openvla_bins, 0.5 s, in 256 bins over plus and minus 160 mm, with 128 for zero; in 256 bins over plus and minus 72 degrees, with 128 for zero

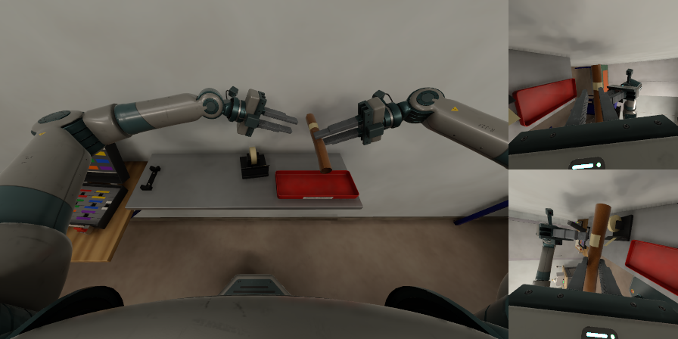R 204 -95 534, -90 27 34, 44 55 71, 27. L 119 -144 556, 93 15 34, 35 -63 -69, 26. Base. Head 0 52. Camera 1508, 0 -62 -79

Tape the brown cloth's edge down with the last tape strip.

127 127 127 128 148 112 0 117 143 133 118 102 108 52 128 128 128 128 128
